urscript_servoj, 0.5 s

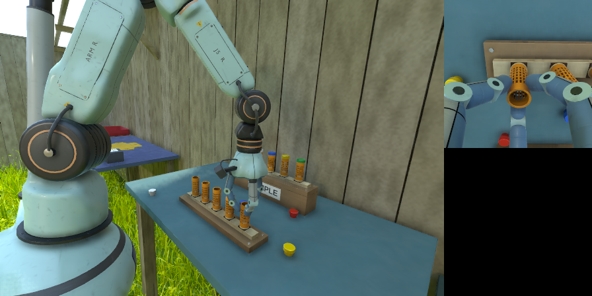R joints 33 11 126 7 37 -99, 298 -204 85, -1 0 -100, 49 87 0, 18, tips 0 -16 146, 15 9 146, -15 9 145. Torso joints 280. Base. Camera -57 -517 346, 64 74 -22, 76 -65 2
servoj([0.5818, 0.1934, 2.2040, 0.1140, 0.6424, -1.7272])
rq_move(223)
set_thumb([0.000, -0.016, 0.146])
set_index([0.015, 0.009, 0.146])
set_middle([-0.015, 0.009, 0.145])
set_torso([0.280])
set_base([0.000, 0.000, 0.0000])

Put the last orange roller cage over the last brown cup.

servoj([0.5821, 0.1895, 2.2021, 0.1134, 0.6510, -1.7263])
rq_move(210)
set_thumb([0.000, -0.021, 0.146])
set_index([0.019, 0.011, 0.146])
set_middle([-0.019, 0.011, 0.146])
set_base([0.000, 0.000, -0.0001])
